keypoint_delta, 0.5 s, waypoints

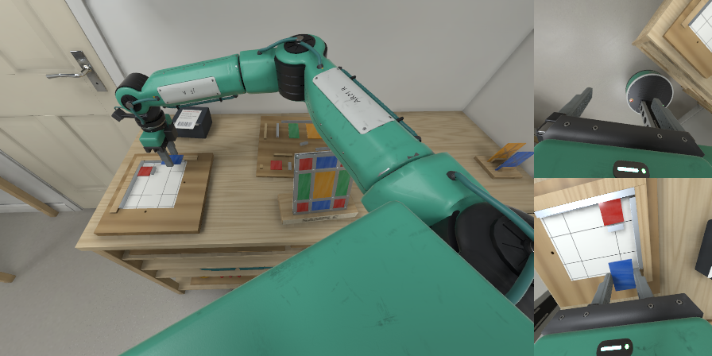R -296 461 442, 0 100 -1, -2 1 100, 39. L -507 274 27, 0 100 0, 88 0 47, 110. Base. Head -28 52. Camera 548, 0 79 62, 100 0 0

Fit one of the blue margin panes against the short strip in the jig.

R457533498499501512498500492 L500500500501500500501500500
